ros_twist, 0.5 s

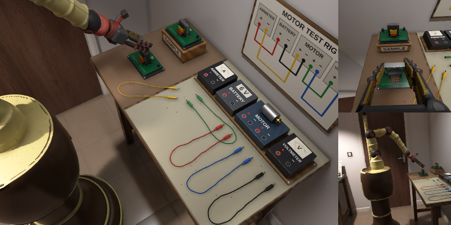R 669 102 976, 71 -12 -69, -17 -99 0, 58. Camera 120 -702 1851, 37 43 -83, 75 -66 -1

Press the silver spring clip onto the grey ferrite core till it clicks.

twist: {linear: {x: -0.003, y: 0.000, z: -0.028}, angular: {x: -0.01, y: 0.01, z: 0.00}}
gripper: {position: 0.047}
